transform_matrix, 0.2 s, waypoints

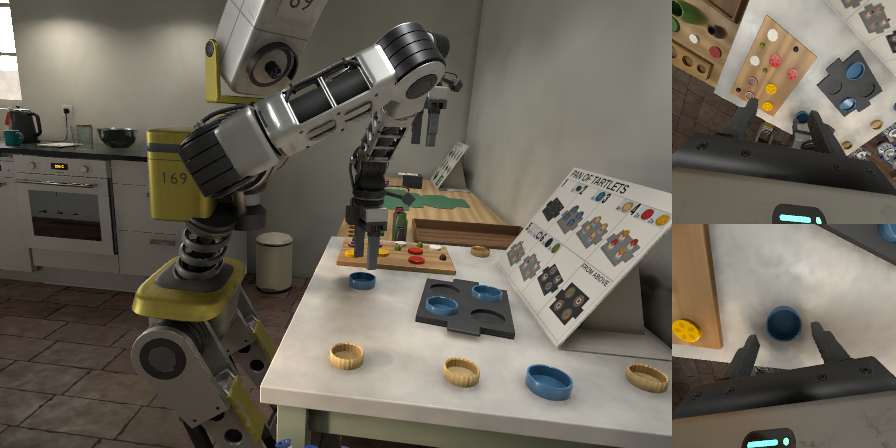R 287 42 64, 1 0 -100, 28 -96 1, 73. L 419 207 311, 0 0 -100, 26 -97 0, 70. Base. Camera 219 -833 362, 0 97 -25, 100 1 5
right matrix: 0.961 0.276 0.006 0.287 0.276 -0.961 -0.004 0.042 0.005 0.006 -1.000 0.064; gripper: 0.073
left matrix: 0.966 0.257 -0.001 0.419 0.257 -0.966 -0.003 0.207 -0.001 0.002 -1.000 0.311; gripper: 0.070
base: 0.000 0.000 0.000

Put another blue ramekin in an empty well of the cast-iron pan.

right matrix: 0.962 0.273 0.007 0.287 0.273 -0.962 -0.003 0.042 0.006 0.005 -1.000 0.056
left matrix: 0.966 0.258 0.000 0.418 0.258 -0.966 -0.003 0.206 -0.001 0.003 -1.000 0.310
